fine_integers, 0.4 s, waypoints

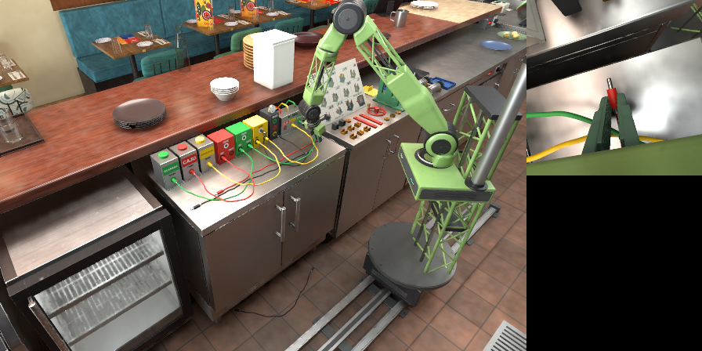R 586 -214 871, -29 -27 -92, -68 74 0, 12. Base. Camera 760 1443 1913, 6 -79 -61, -100 -7 -1
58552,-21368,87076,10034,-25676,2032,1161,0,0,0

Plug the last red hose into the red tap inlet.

53784,-20732,101896,12533,-24602,2063,0,-1,3,0
